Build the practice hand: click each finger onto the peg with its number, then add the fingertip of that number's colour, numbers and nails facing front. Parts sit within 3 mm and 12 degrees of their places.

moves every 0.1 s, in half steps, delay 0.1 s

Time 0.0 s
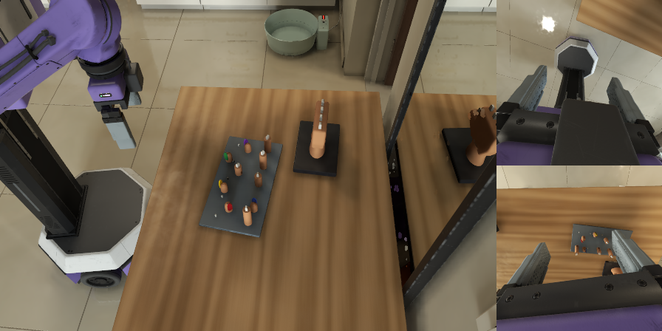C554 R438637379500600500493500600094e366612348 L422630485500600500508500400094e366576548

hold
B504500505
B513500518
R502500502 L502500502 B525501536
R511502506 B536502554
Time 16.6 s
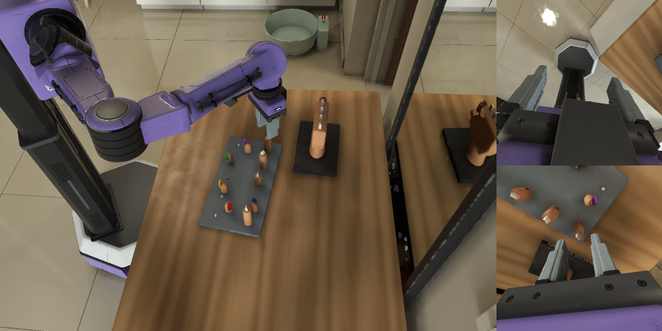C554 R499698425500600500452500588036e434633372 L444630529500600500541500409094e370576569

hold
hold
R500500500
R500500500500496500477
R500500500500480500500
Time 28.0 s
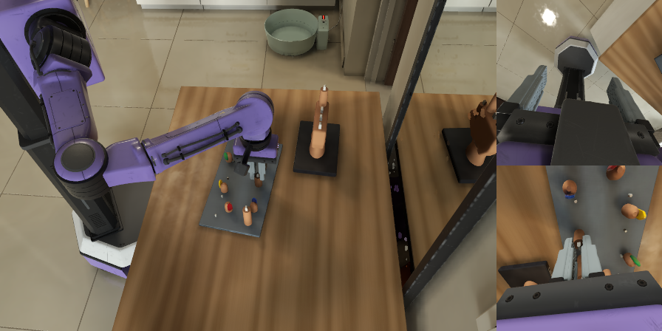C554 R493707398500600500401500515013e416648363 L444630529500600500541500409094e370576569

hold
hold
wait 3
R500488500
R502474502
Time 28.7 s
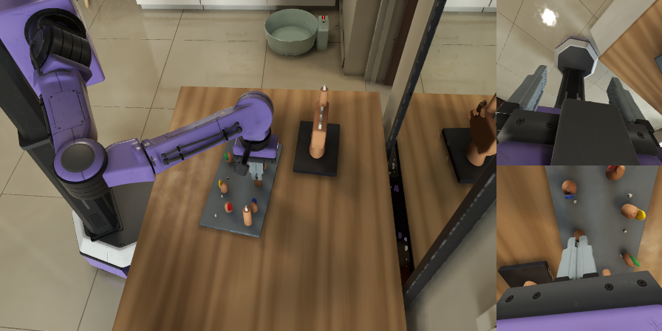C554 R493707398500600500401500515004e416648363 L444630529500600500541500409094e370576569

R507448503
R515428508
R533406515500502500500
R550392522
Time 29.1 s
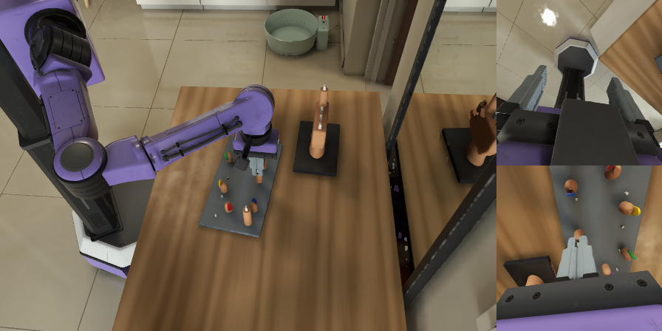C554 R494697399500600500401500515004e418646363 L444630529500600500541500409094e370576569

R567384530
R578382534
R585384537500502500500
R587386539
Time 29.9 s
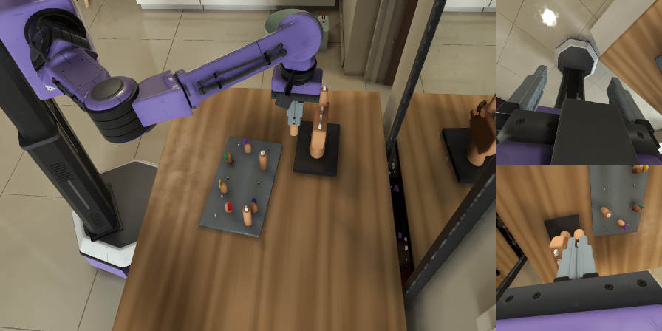C554 R519663409499600500401499517004e442619381 L444630529500600500541500409094e370576569

R570444531
R554466524
R535486515
hold
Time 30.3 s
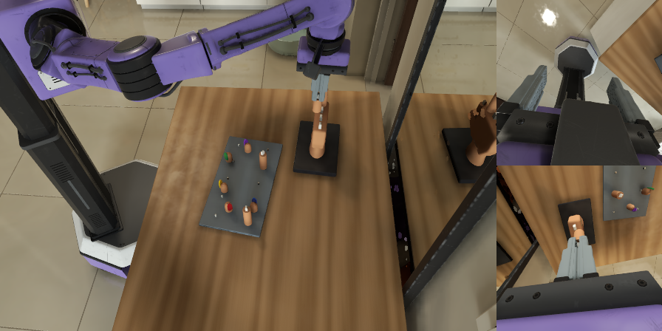C554 R529656414500600500401500517004e449613393 L444630529500600500541500409094e370576569

hold
hold
hold
R500524500
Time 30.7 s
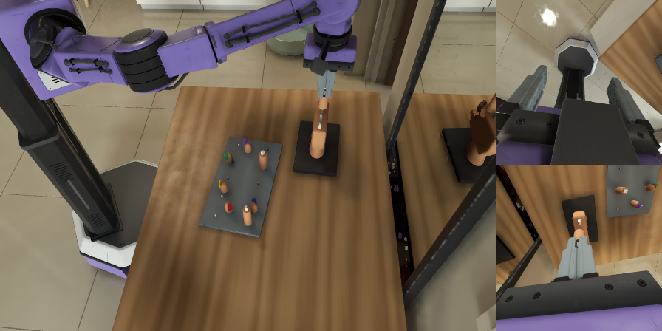C554 R530656414500600500401500517004e449613394 L444630529500600500541500409094e370576569

R500546500
R500562500
R500564500
R500554498
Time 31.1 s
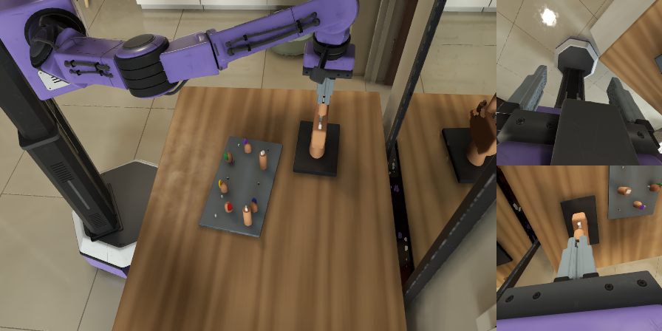C554 R530664414500600500401500517004e449616392 L444630529500600500541500409094e370576569

R498544500
R500532500
R498526502
R500522500
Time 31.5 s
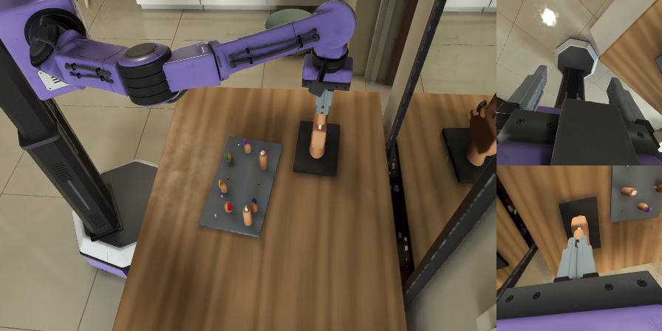C554 R530670414500600500401500517004e449619391 L444630529500600500541500409094e370576569

R500520500
R500518500
R500516500
hold
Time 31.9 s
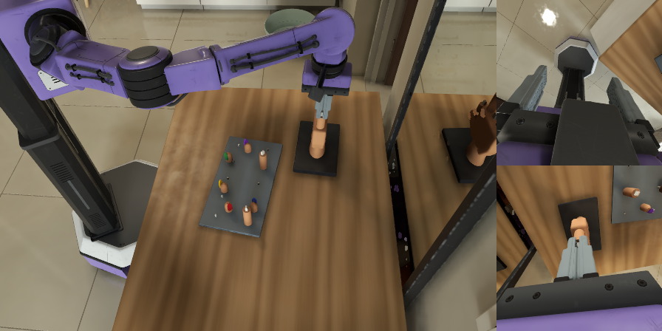C554 R530673414500600500401500517004e449620390 L444630529500600500541500409094e370576569

hold
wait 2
R500508500
R500514500
R500518500
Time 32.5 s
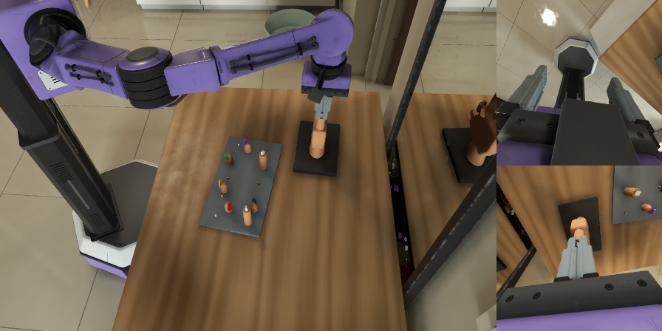C554 R530673414500600500401500517004e449620390 L444630529500600500541500409094e370576569

R500522500
R500528500
R502532500
hold
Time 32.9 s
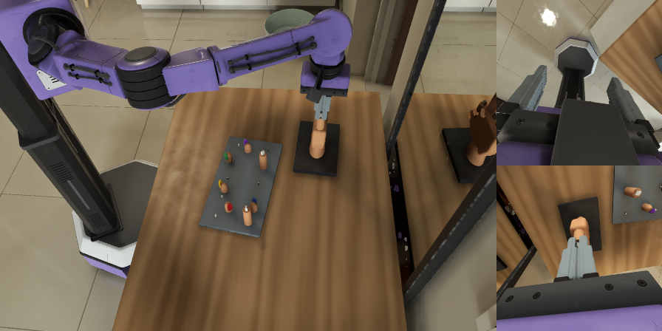C554 R530673414501600500401501517004e449620390 L443629529501600500541500409094e370575569

hold
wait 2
R502522500
R502514498
R502506500
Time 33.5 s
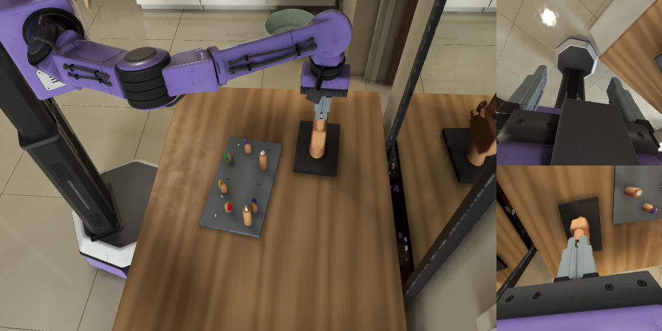C554 R530673414501600500401501517004e449620390 L443630529500600500541500409094e370576569

R502498500
R500496500
hold
hold
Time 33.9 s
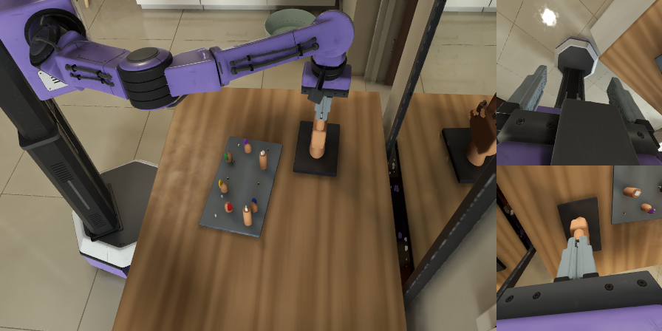C554 R530673414500600500401500517004e449620390 L444630529500600500541500409094e370576569

hold
R500496500500500500526
hold
hold
hold
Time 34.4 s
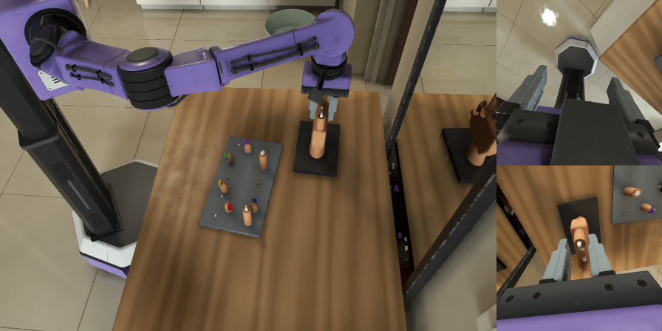C554 R530673414500600500401500517030e449620390 L444630529500600500541500409094e370576569

R500498500500502500500
R496478501500506500500
R484458499500512500506
R453450497500518500500
R420458494500524500500
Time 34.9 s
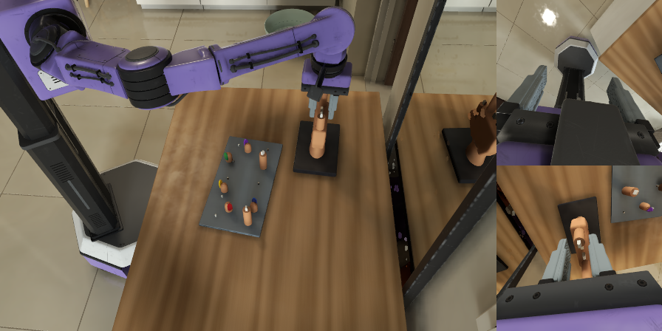C554 R528668414500600500402500522036e448618389 L444630529500600500541500409094e370576569

R393486491500528500500
R383516488500530500500
R385548490500530500500
R394570493500532502500
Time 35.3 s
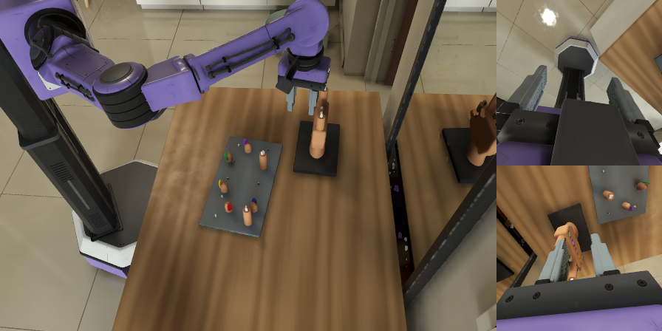C554 R512668412501600500407501536036e437624375 L444630529500600500541500409094e370576569

R408592496500532502500
R425604498500532502500
R443610497500530502500
R459608498500530502500
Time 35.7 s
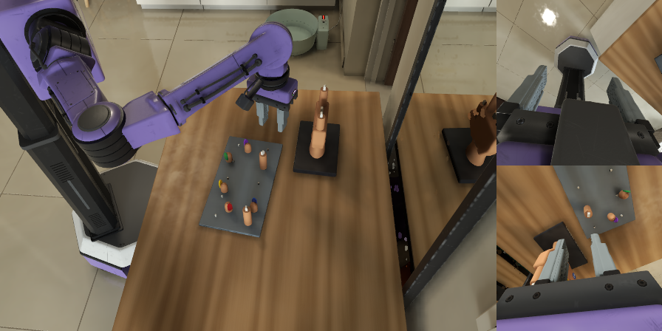C554 R500681411501600500413501550036e428636367 L444630529500600500541500409094e370576569

R475592498500526500500
R486572500500522500500
R494544501
hold
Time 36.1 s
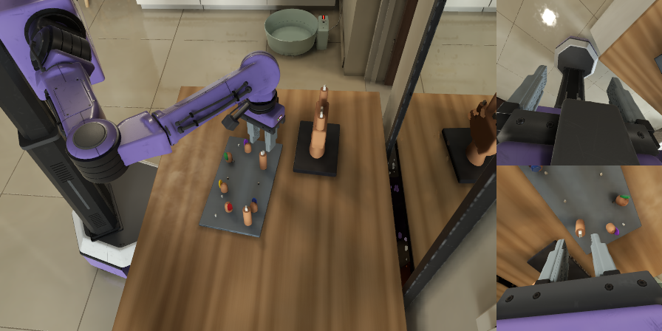C554 R496695411500600500421500561036e425640366 L444630529500600500541500409094e370576569

hold
hold
hold
R500514500500500500477
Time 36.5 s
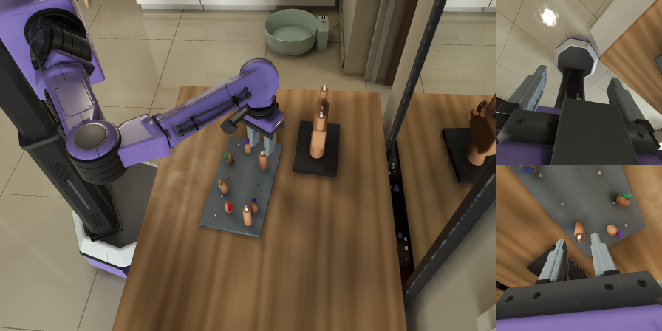C554 R496697411500600500422500563036e425640366 L444630529500600500541500409094e370576569

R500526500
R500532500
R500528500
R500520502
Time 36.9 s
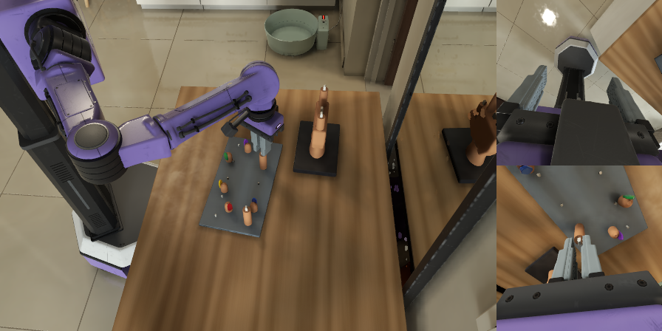C554 R496701411500600500422500563013e425640366 L444630529500600500541500409094e370576569

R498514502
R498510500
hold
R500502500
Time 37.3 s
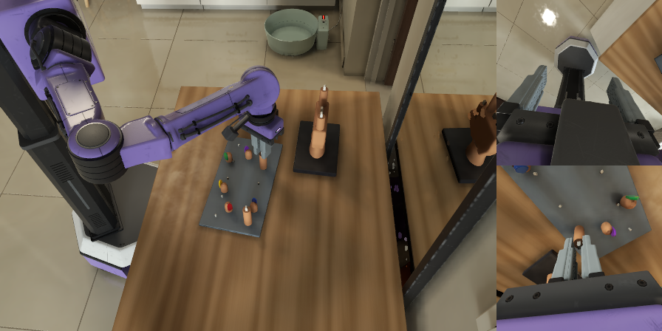C554 R496702411500600500422500563013e425640366 L444630529500600500541500409094e370576569

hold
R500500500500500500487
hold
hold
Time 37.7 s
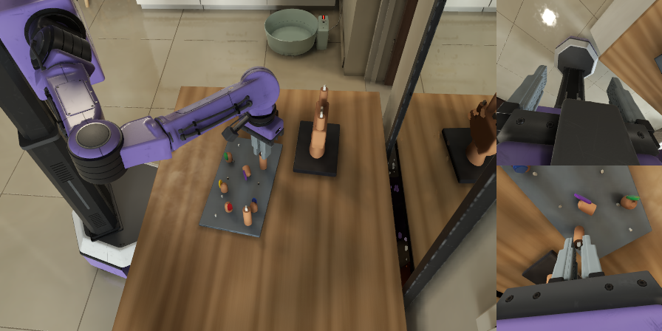C554 R496703411500600500422500563004e425640366 L444630529500600500541500409094e370576569

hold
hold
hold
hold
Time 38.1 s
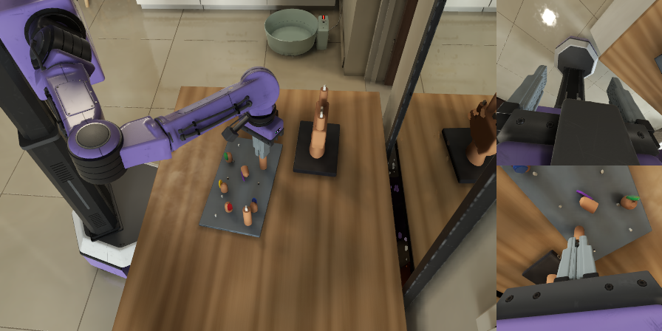C554 R496703411500600500422500563004e425640366 L444630529500600500541500409094e370576569

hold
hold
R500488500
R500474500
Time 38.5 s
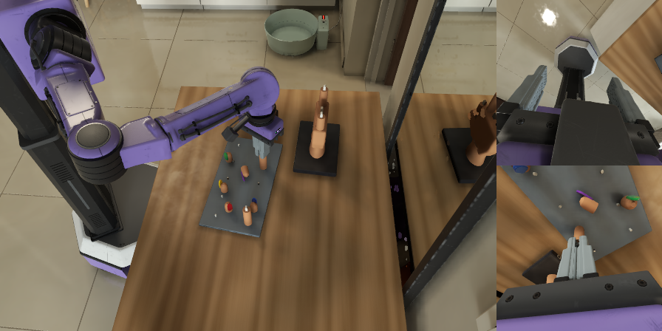C554 R496703411500600500422500563004e425640366 L444630529500600500541500409094e370576569

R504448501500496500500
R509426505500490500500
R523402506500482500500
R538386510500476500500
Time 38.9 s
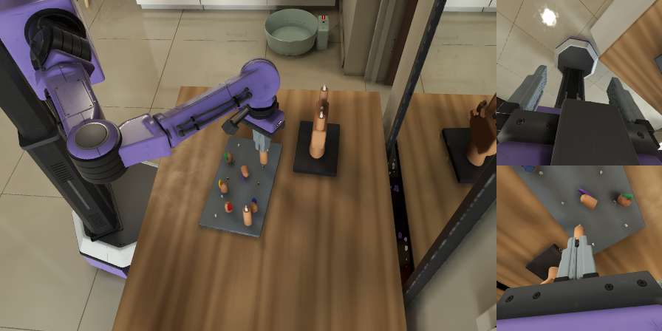C554 R497693411500600500420500560004e426639366 L444630529500600500541500409094e370576569

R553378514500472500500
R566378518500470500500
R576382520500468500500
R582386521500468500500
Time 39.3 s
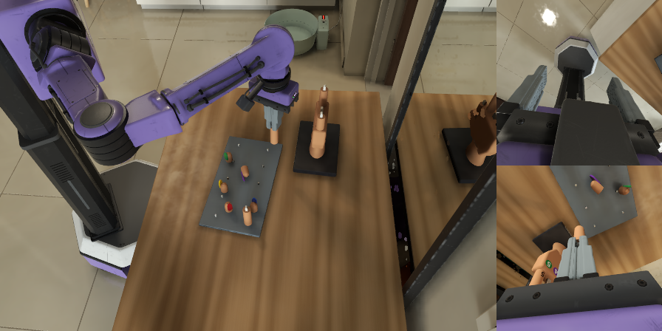C554 R506674414500600500411500546004e434628372 L444630529500600500541500409094e370576569

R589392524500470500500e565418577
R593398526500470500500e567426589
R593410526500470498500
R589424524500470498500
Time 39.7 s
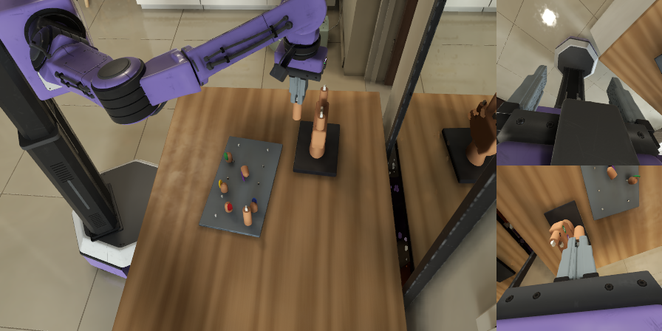C554 R520658417499600500405499531004e444615385 L444630529500600500541500409094e370575569

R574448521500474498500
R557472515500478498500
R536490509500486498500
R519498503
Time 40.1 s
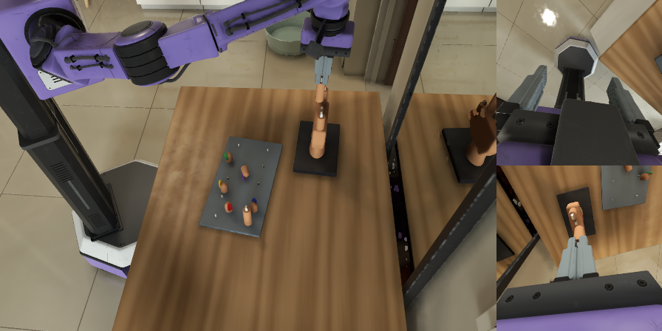C554 R530652420499600500402499519004e451611397 L444630529500600500541500409094e370575569

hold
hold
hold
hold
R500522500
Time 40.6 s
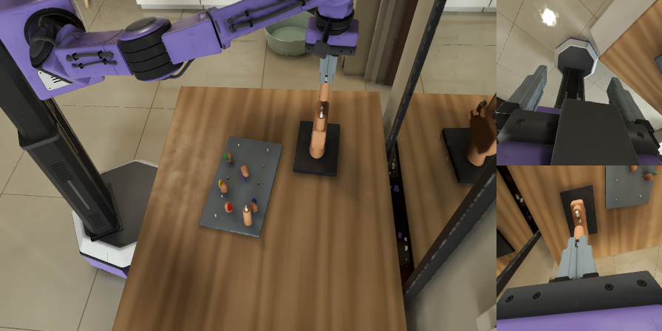C554 R531652420500600500402500518004e451611398 L444630529500600500541500409094e370575569

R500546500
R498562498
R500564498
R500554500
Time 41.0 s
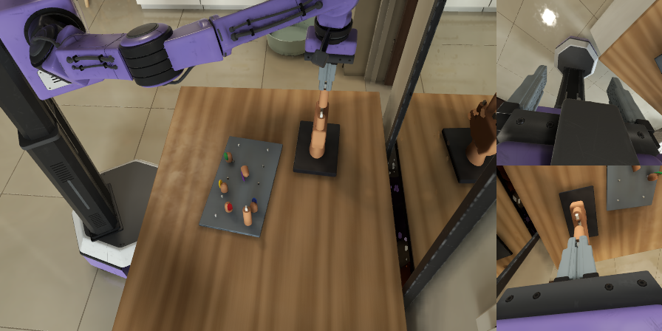C554 R531659420500600500402500518004e451614396 L444630529500600500541500409094e370575569

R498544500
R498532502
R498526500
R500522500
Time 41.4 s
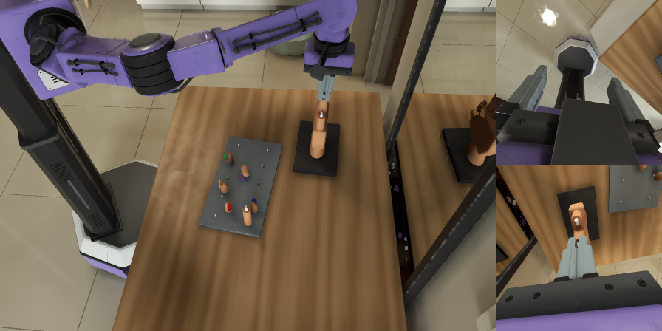C554 R531666420500600500402500518004e451617394 L444630529500600500541500409094e370575569

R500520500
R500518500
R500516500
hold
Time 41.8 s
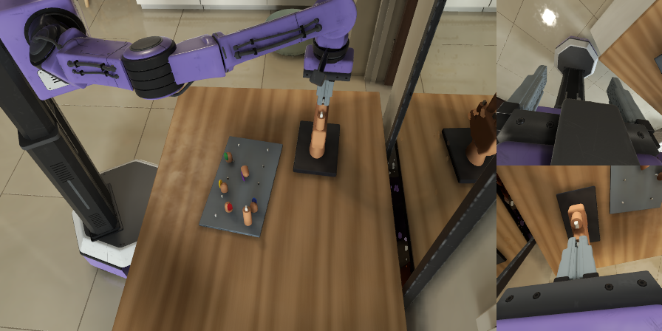C554 R531669420500600500402500518004e451618394 L444630529500600500541500409094e370575569

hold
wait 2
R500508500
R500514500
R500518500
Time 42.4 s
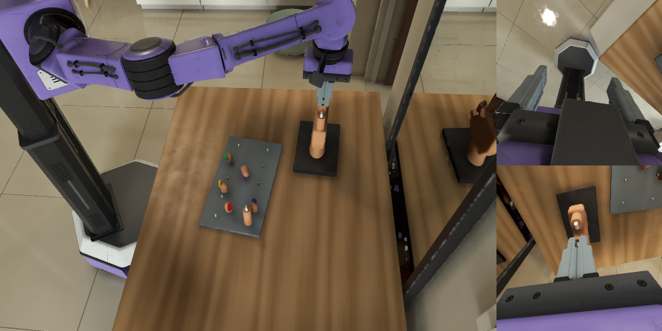C554 R531669420501600500402501518004e451618394 L444630529500600500541500409094e370575569

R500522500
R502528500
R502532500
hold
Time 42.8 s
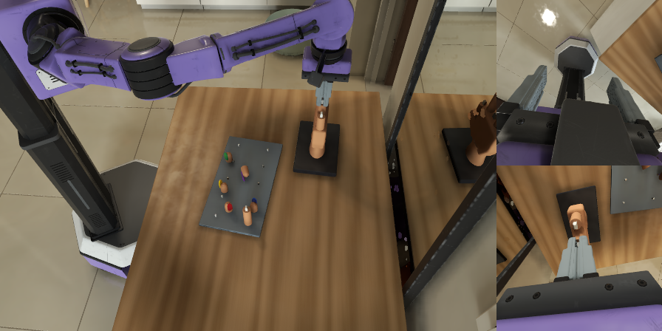C554 R531669421501600500402501518004e451618394 L443629529501600500541500409094e370575569

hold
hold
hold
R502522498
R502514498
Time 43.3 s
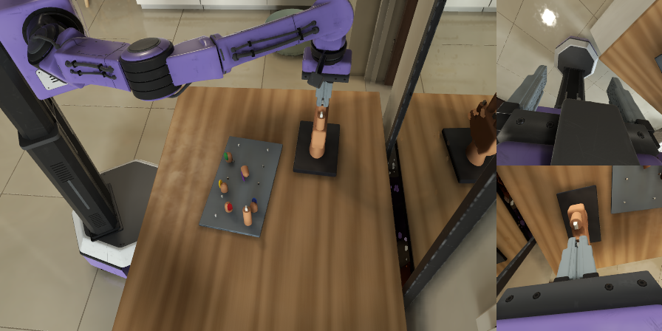C554 R531669421502600500402502518004e451618394 L443630529501600500541500409094e370575569

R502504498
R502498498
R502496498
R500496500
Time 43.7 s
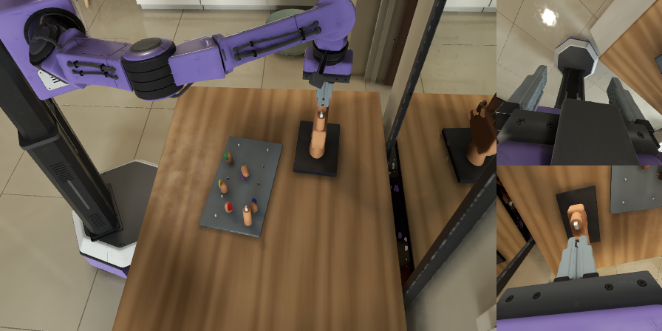C554 R531669420500600501402500518004e451618394 L444630529500600500541500409094e370575569

hold
hold
R500496500498498500526
hold
hold
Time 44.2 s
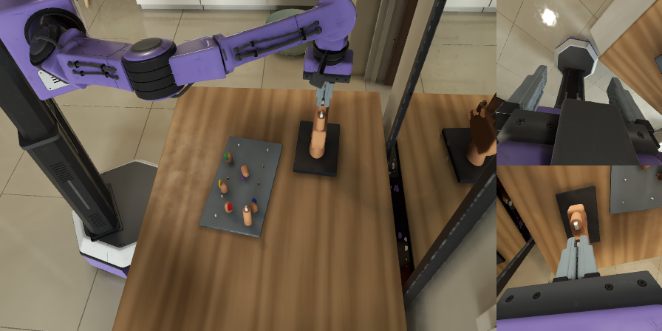C554 R531669420500600500401500517030e451618394 L444630529500600500541500409094e370575569

R500500500500500500500
R500498498
R493482493
R483464482500498500506
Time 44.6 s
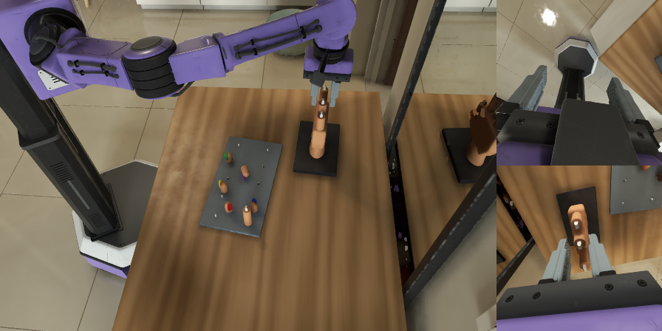C554 R531668420500600500401500517030e451618394 L444630529500600500541500409094e370575569

R459460460500496500500
R437470433500494500500
R419490412500494500500
R410508403500492500500
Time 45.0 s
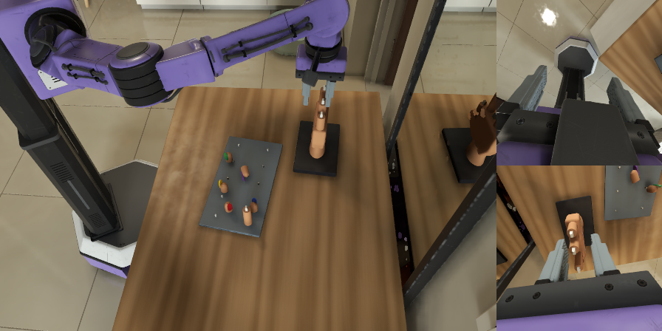C554 R522663410500600500401501515036e444617384 L444630529500600500541500409094e370575569

R407524401500492502500
R408536403500492502500
R408544407500492502500
R409552409500492502500
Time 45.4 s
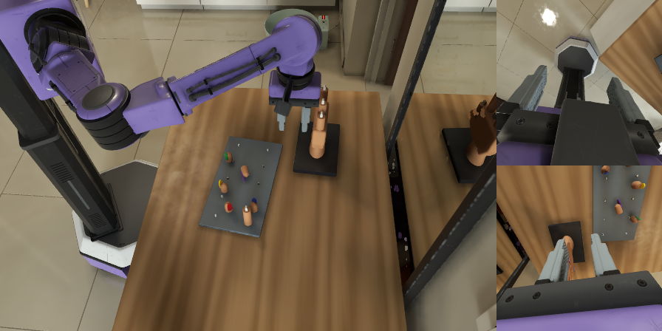C554 R510667396500600500401500511036e431629370 L444630529500600500541500409094e370575569

R411558411500492502500
R415566410498492502500
R418574414498494502500
R422582417498494502500
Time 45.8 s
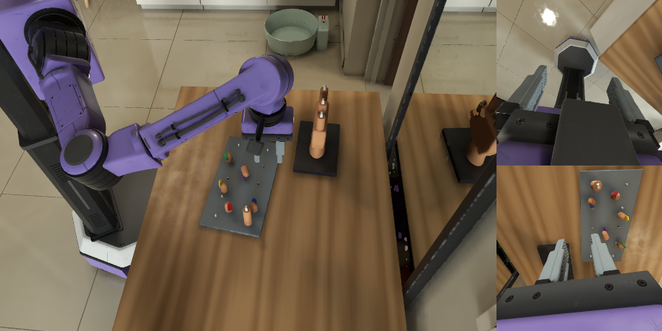C554 R497676383500600501400500506036e419648364 L444630529500600500541500409094e370575569

R432588428498494500500
R444588442498492500500
R463580459
R478566477498494502500
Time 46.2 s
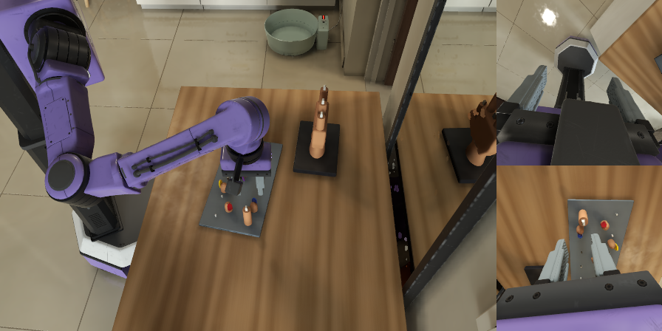C554 R487691372500600500400500502036e407659363 L444630529500600500541500409094e370575569

R490542489
R495522497
R498508498500500500500
R498502500
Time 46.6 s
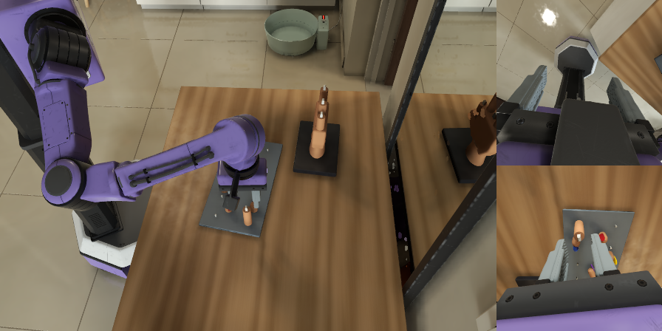C554 R486695371500600500400500501036e406661363 L444630529500600500541500409094e370575569

hold
hold
R500512500500504500477
R500524498500508500500
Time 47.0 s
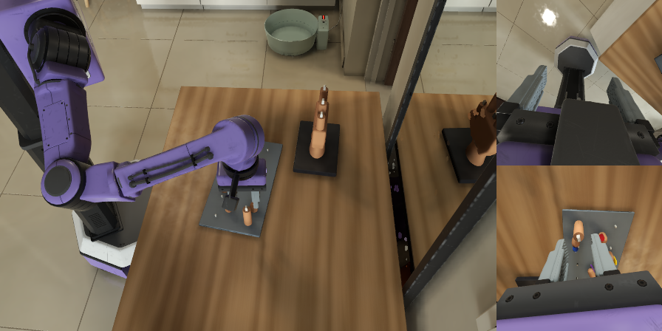C554 R486695371500600500400500502034e405661363 L444630529500600500541500409094e370575569

R500532498500510500500
R500528498
R500522500
R500514500
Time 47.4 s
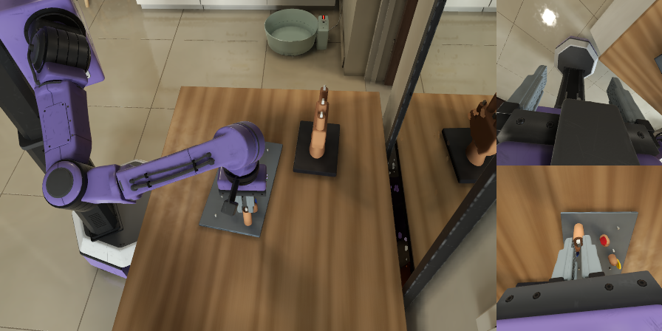C554 R486700371500600500400500506013e405664364 L444630529500600500541500409094e370575569

R500508502
hold
R500502500
hold
R500500500500500500487
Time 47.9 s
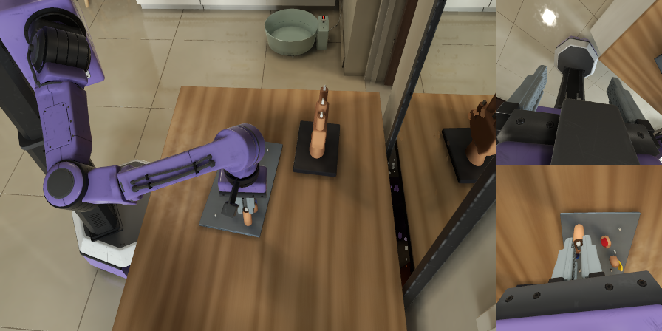C554 R486701371500600500400500506013e405664365 L444630529500600500541500409094e370575569

hold
hold
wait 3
R500488500
R500474502
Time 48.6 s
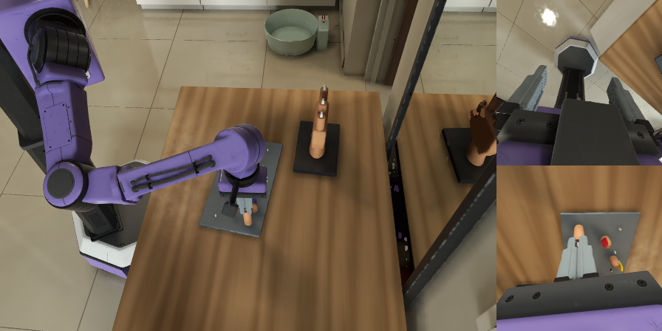C554 R486701371500600500400500506004e405664364 L444630529500600500541500409094e370575569

R510454511
R520436525
R535420543500502500500
R548408559500504500500
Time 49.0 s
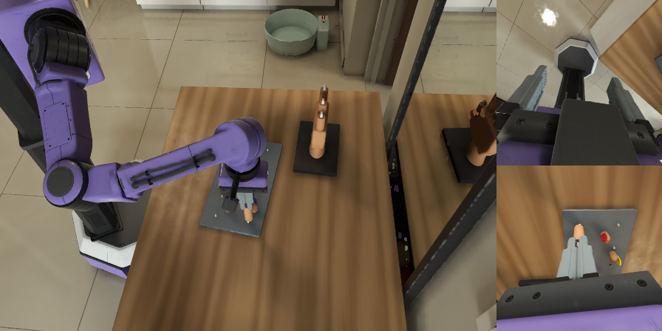C554 R489693374500600500400500506004e408660364 L444630529500600500541500409094e370575569

R558404570
R563402575500506500500
R563404577
R565406579500506500500
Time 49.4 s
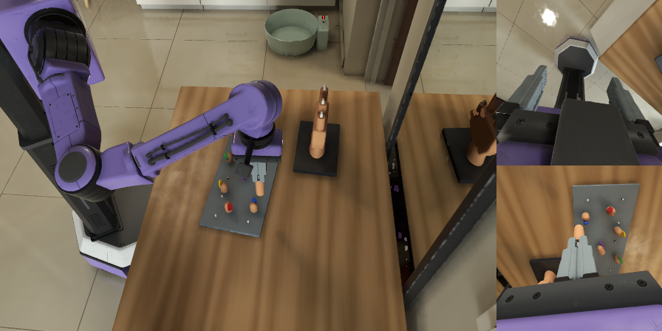C554 R497680384499600500400499508004e420647365 L444630529500600500541500409094e370575569

R565408579
R567408580502506498500e565374540
R570410582502506498500e565384554
R570414586502506498500e568394568
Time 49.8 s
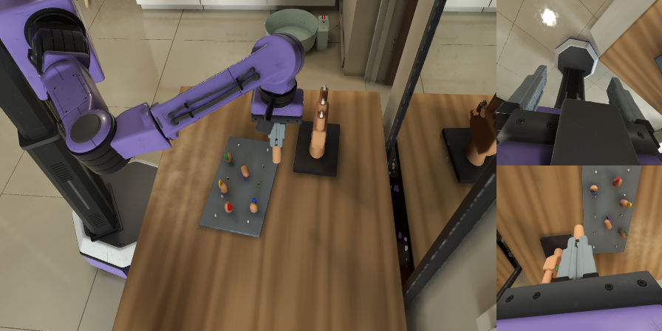C554 R506665395499600499401499511004e431628370 L444630529500600500541500409094e370575569

R573418590
R575420591502504498500
R577426593502504498500
R578434595502504498500
